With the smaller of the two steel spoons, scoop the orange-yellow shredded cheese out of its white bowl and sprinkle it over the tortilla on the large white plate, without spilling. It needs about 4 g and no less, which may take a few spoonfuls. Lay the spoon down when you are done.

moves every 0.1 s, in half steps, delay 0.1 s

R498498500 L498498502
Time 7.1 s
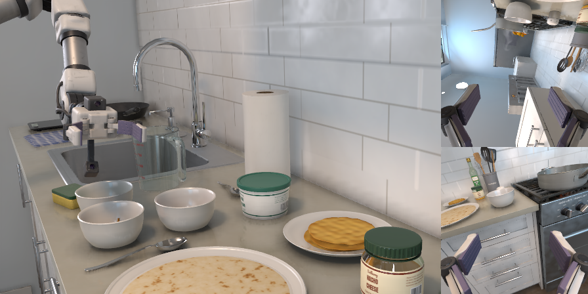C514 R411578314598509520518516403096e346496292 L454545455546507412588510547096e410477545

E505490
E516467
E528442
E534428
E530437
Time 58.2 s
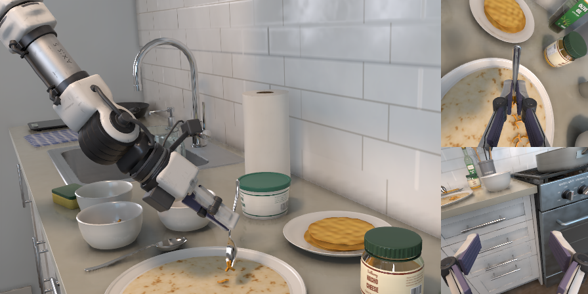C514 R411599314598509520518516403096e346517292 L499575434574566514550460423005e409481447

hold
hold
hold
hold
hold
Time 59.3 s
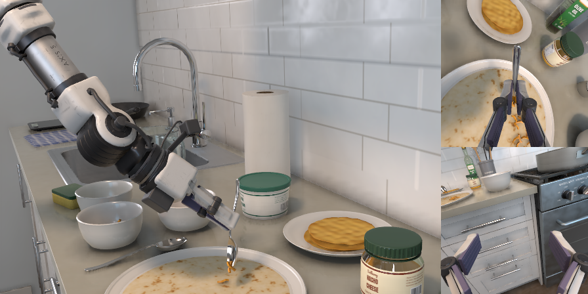C514 R411599314598509520518516403096e346517292 L499575434574566514550460423005e409481447

L504500501502486520500
L506500502501484523500
L508500502500480527500
L508502502499478529500
L508506502496478532500
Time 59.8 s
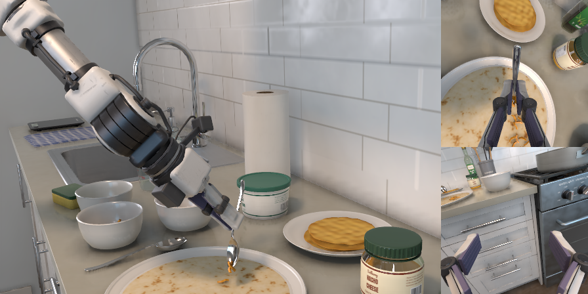C514 R411599314598509520518516403096e346517292 L501575434558578524567472431005e412485447

L509508505493480534500
L508510507492480533500
L508510509488478532500
L507512511486478531500
L506516513484480531500
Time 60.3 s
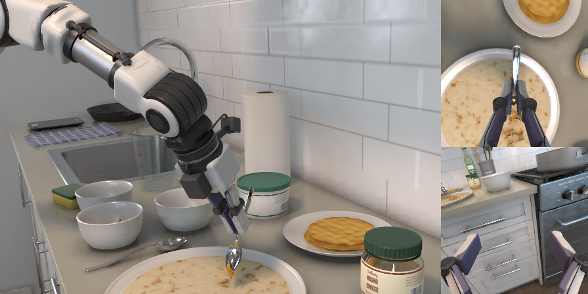C514 R411599314598509519518516403096e346517292 L504577435529592527584489446005e422498452

L504524514483484526500
L501530515484486522500
L500530513
L499526510496496505500
L500516513
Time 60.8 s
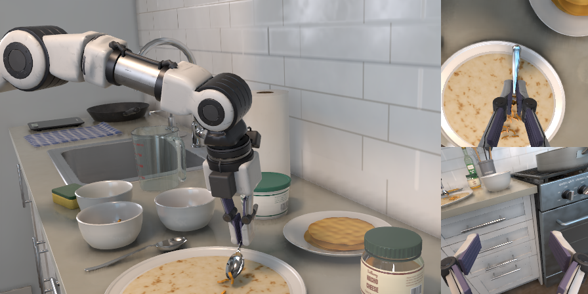C514 R411599314598509520518516403096e346517292 L505584437509598518590500457005e428513456

L501508517
L503502522
L503500522
L505498523
L504494520503500499500
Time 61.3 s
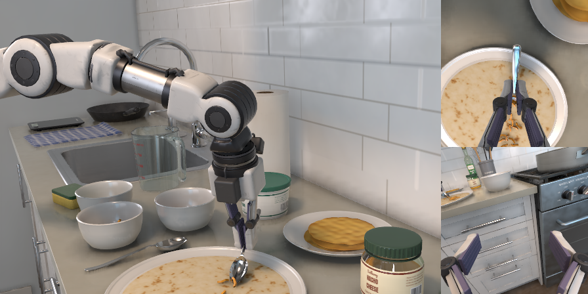C514 R411599314598509520518516403096e346517292 L507585441508598518590500457005e429514458

L499484510510500495500
L492472498520500490500
L488462486530500486500
L485458481535500484500
L484456478537500482500
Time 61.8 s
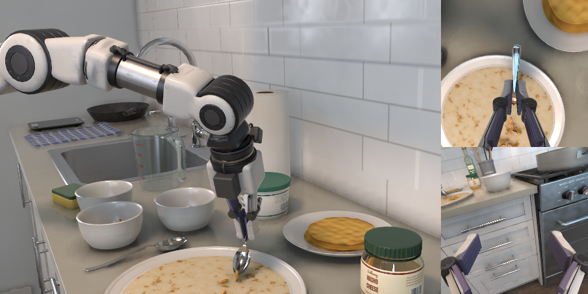C514 R411599314598509519518516403096e346517292 L507580441515593532591500457005e426511452

L484460478535500482500
L483468480530500486500
L487476483525500489500
L490488491514500494500
hold
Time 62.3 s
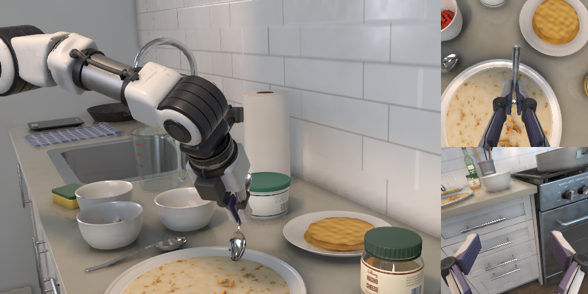C514 R411599314598509520518516403096e346517292 L504572435526580554590500457005e422512443

L496498505
hold
hold
hold
hold
L494500504
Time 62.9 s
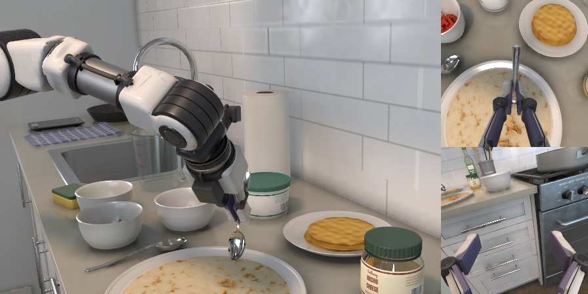C514 R411599314598509520518516403096e346517292 L504572434526579555590500457005e422512443

hold
hold
hold
L489492520504500501500
L480484536508500501500
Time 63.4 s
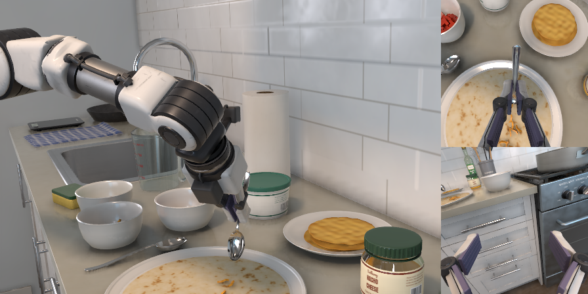C514 R411599314598509520518516403096e346517292 L504572435526579555590500457005e422512443

L467472563515498500500
L455464587521500500500
L448462603521500500500
L443462606519502500500
L437466604513504498500
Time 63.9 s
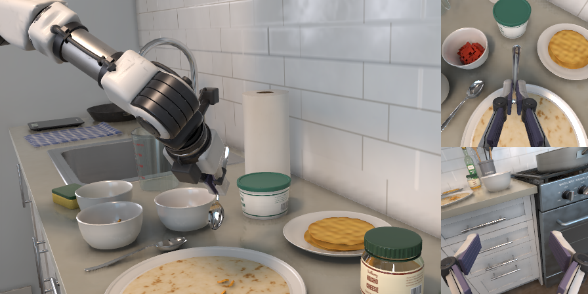C514 R411599314598509520518516403096e346517292 L493564455527569567590506457005e415488449

L432470600509504499500
L425474598504506499500
L420478594499506502500
L413486588493506502500
L407492580486506504500
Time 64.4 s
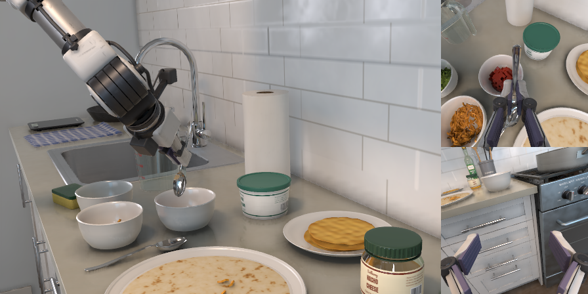C514 R411599314598509520518516403096e346517292 L475559478532568566587506451005e404467463

L400502571479506506500
L397512559475504507500
L411526543474504509500
L431538526477502507500
L460550514486500506500
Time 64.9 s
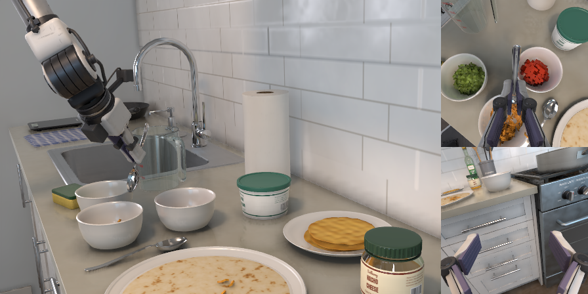C514 R411599314598509520518516403096e346517292 L453563491532581550584500446005e395455484

L484558505
L497564501
L498562499
L493554496
L490544493497500501500
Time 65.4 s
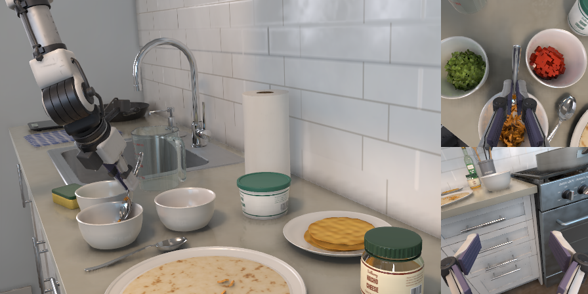C514 R411599314598509520518516403096e346517292 L451578491530582548585500447005e405462482

L488528486490502505500
L487516483480502510500
L487512483474500515500
L487512488471500518500
L489512488471500520500
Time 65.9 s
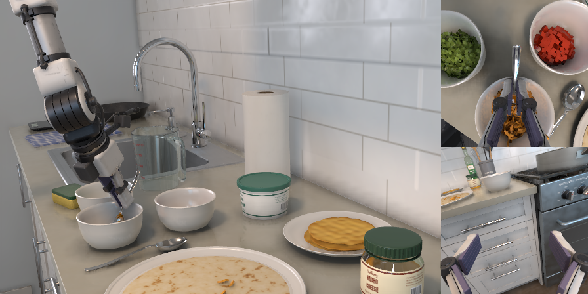C514 R411599314598509520518516403096e346517292 L449583487524590537585500447005e406463485

L491512489469500519500
L491512489469500517500
L491510489469500517500
L490504491474500517500
L492498493477500514500
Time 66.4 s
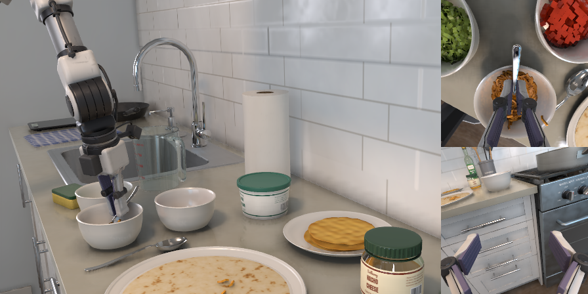C514 R411599314598509520518516403096e346517292 L447586484509599513585500447005e407465501

L495496496487500508500
L496498499
hold
hold
hold
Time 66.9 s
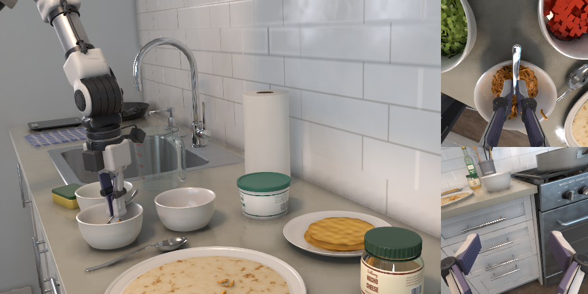C514 R411599314598509520518516403096e346517292 L446585483503600505584500447005e407467508

hold
hold
hold
hold
hold
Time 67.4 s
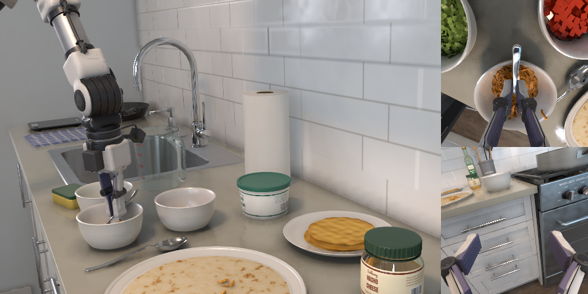C514 R411599314598509520518516403096e346517292 L446585483503600505585500447005e407467508

hold
hold
hold
hold
hold
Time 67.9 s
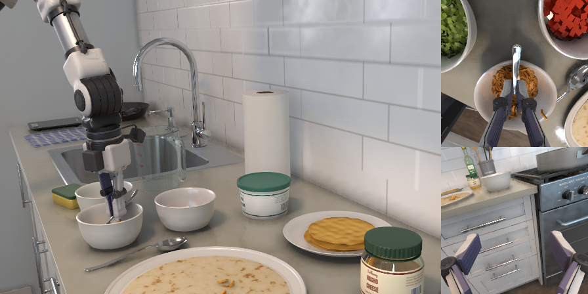C514 R411599314598509520518516403096e346517292 L446585483503600505585500447005e407467507

hold
hold
hold
hold
hold
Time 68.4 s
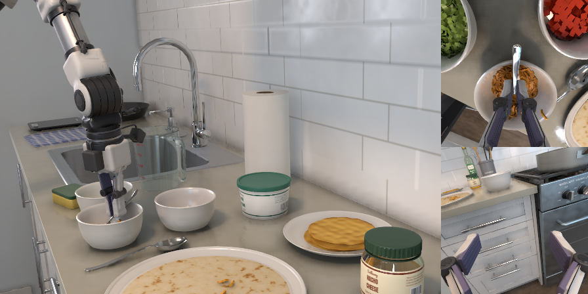C514 R411599314598509520518516403096e346517292 L446585483503600505585500447005e407467507

hold
hold
hold
hold
hold
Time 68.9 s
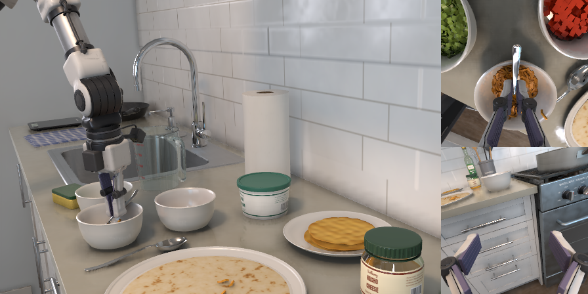C514 R411599314598509520518516403096e346517292 L446585483503600505585500447005e407467507

hold
hold
hold
hold
hold
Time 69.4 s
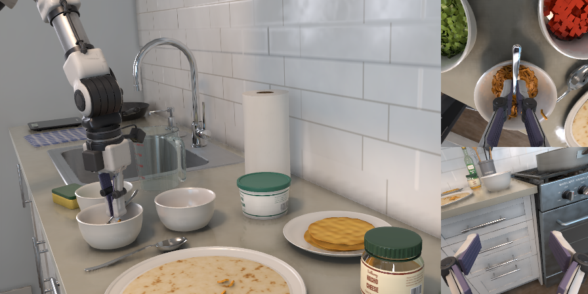C514 R411599314598509520518516403096e346517292 L446585483503600505585500447005e407467507

hold
hold
hold
hold
hold
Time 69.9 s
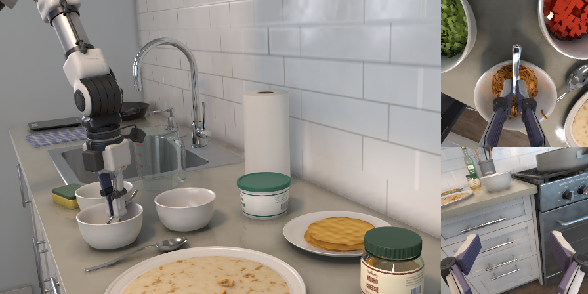C514 R411599314598509520518516403096e346517292 L446585483503600505585500447005e407467507

hold
hold
hold
hold
hold
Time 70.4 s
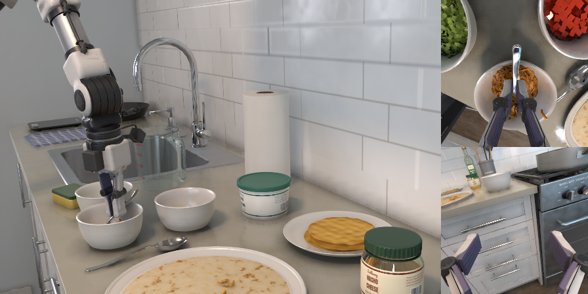C514 R411599314598509520518516403096e346517292 L446585483503600505585500447005e407467507

hold
hold
hold
hold
hold
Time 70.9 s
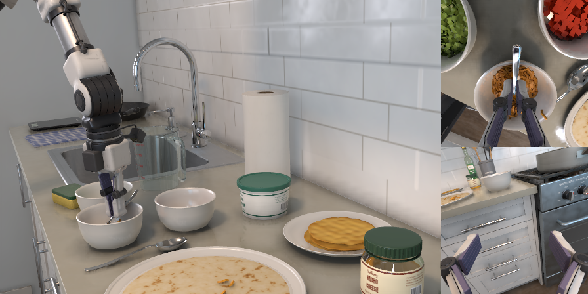C514 R411599314598509520518516403096e346517292 L446585483503600505585500447005e407467507

L499498497492500504500
L497494495485500508500
L497492497479500512500
L497490501477500514500
L499490504476500515500
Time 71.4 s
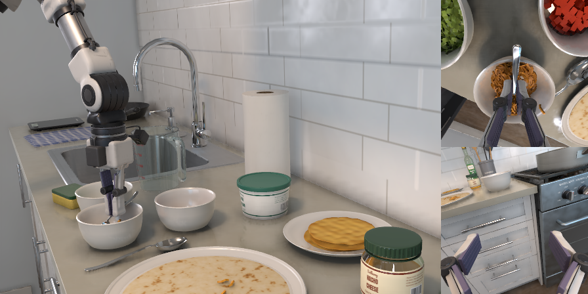C514 R411599314598509520518516403096e346517292 L446584482496600494584500447005e407469515

L501488504477500514500
L502490507479500512500
L503492509484500512500
L505492512486500510500
L506492514485500508500
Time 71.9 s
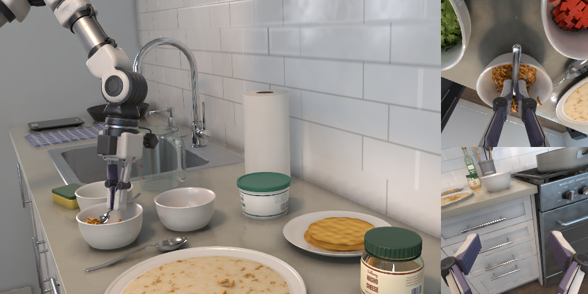C514 R411599314598509520518516403096e346517292 L447582483486597478585500447005e407474525

L506490514482500509500
L506486514482500511500
L505482512479500514500
L503478511479500514500
L503476509476500515500
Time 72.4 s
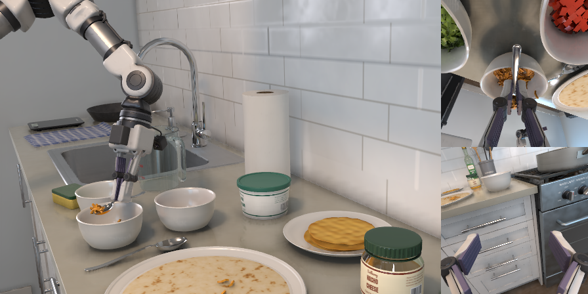C514 R411599314598509520518516403096e346517292 L449579487476589462585500447005e406481535

L501474509477500514500
L500476506479500512500
L499478504484500512500
L497484501
L498492499
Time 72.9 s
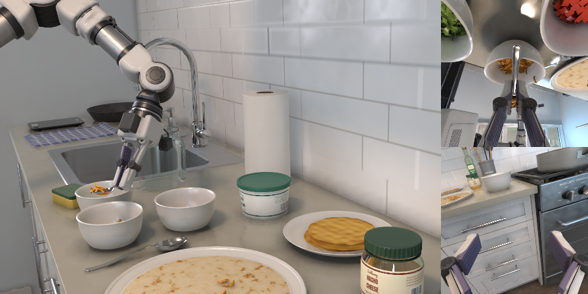C514 R411599314598509520518516403096e346517292 L450573488468579449585500447005e407485539

hold
hold
hold
hold
hold
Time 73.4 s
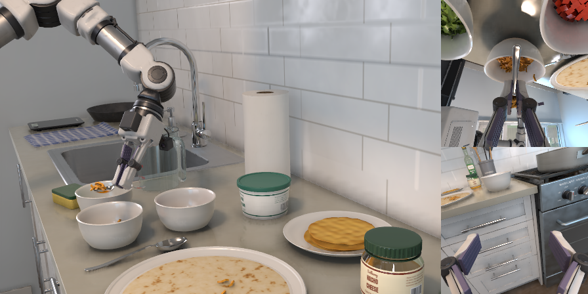C514 R411599314598509520518516403096e346517292 L450573488468579449585500447005e407484539

L496498499
L497498497
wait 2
L497498501
hold
L502498494498496499500
L512498483497488501500
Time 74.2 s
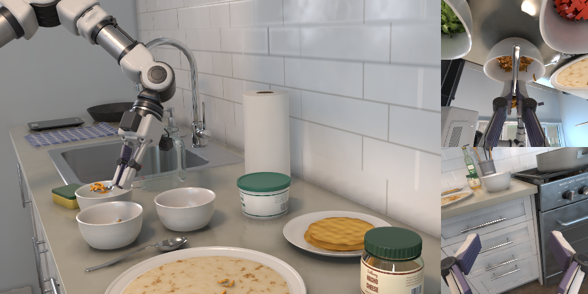C514 R411599314598509520518516403096e346517292 L450573488468579449585500447005e407484538

L525498468497478501500
L538500453497468501500
L546498441498462499500
L550498434498458499500
L549498434498458499500
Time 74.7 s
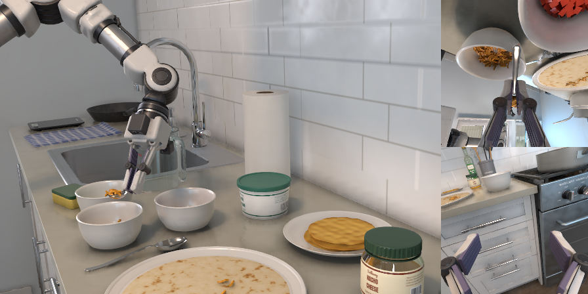C514 R411599314598509519518516403096e346517292 L458574477479578442594501467005e411482529

L546502435499456497500
L542510436499456497500
L539520437499456497500
L539532437501460498500
L544542436501464498500
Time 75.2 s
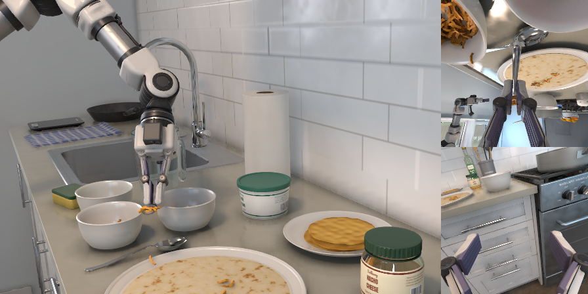C514 R411599314598509519518516403096e346517292 L470577461501579438600501502005e416479513

L542540442508478496500
L536526459517498493500
L529508474526512491500
L522496484531518489500
L519492487533520488500
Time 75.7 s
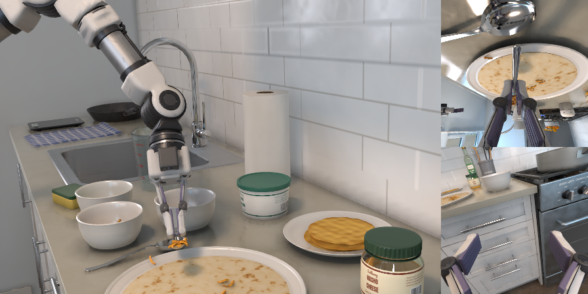C514 R411599314598509519518516403096e346517292 L479584449508586449600496509005e421481493

L519490487534522486500
L520490483534522486500
L519488481534520486500
L517488480533520483500
L517488478531520481500
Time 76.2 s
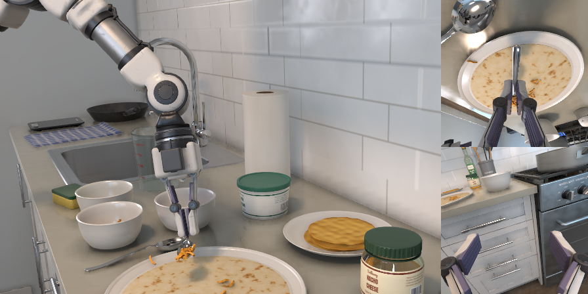C514 R411599314598509519518516403096e346517292 L484581445512596474598484488005e419479477

L516488478529522480500
L514488475529520480500
L512488475528520478500
L510488474528520478500
L508486475526520477500
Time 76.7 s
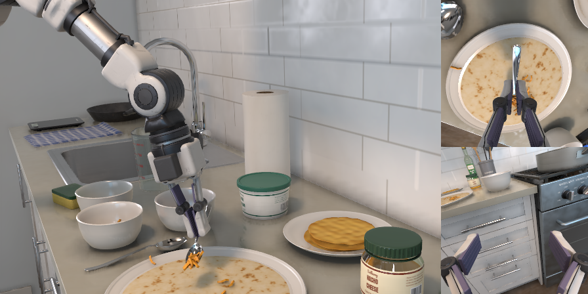C514 R411599314598509519518516403096e346517292 L488579439526596495590474465005e414478462

L508486475527520475500
L506488475526520472500
L507488473524522472500
L505490472524520472500
L504490474522520471500
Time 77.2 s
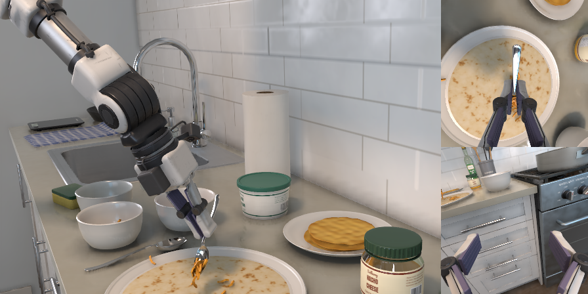C514 R411599314598509519518516403096e346517292 L490576432547588509575466444005e407478449

L502492473522520469500
L500492475521520469500
L499494477518518470500
L498494480512516475500
L498496487508512482500
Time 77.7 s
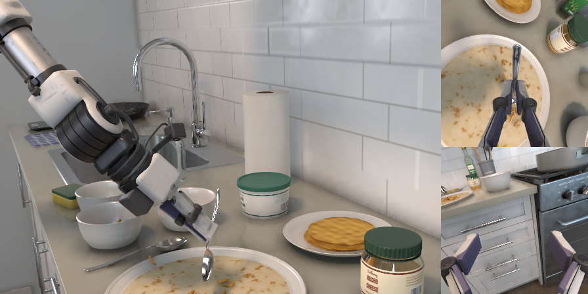C514 R411599314598509520518516403096e346517292 L491575425569571514555461427005e401480438

hold
L499498502501502496500
hold
hold
hold
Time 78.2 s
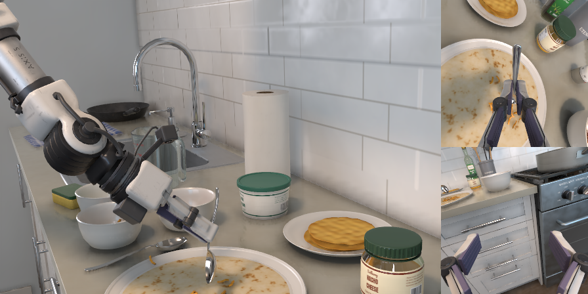C514 R411599314598509520518516403096e346517292 L491574423574566513550460423005e400480436

hold
hold
L495492517502498501500
L491484535506496502500
L481474565510490503500
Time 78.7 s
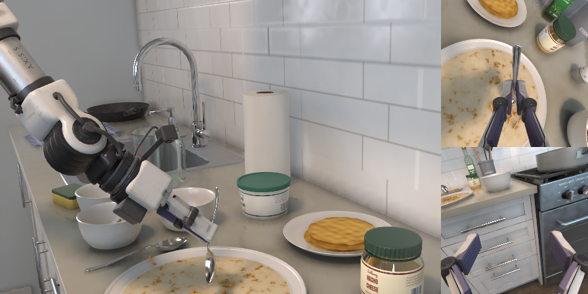C514 R411599314598509520518516403096e346517292 L491574425574566514551460423005e400479438

L473468590513486506500
L466466607514482509500
L460468613515480511500
L453472613512478514500
L450474610510478516500
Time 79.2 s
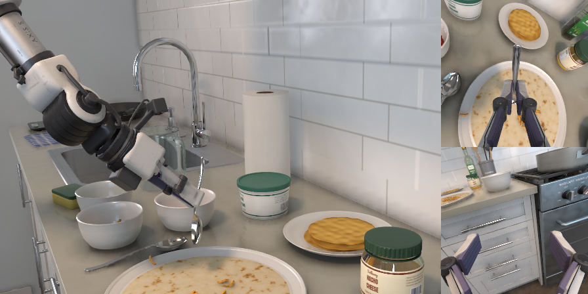C514 R411599314598509520518516403096e346517292 L485567445568568528560470426005e398470446

L446476611507478519500
L442480609504478520500
L435484605500478525500
L430488600496480526500
L424494593491480529500
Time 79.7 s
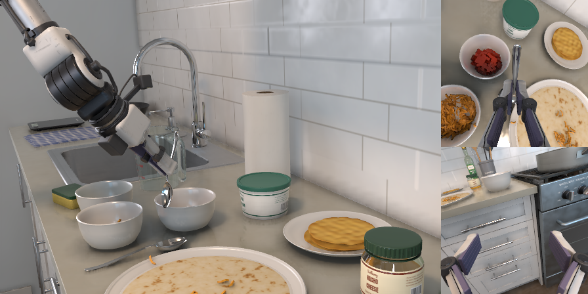C514 R411599314598509520518516403096e346517292 L470561473548577541577485438005e396457471

L422502586486482531500
L423516570483484532500
L430528555482488530500
L452542533489492522500
L476554515
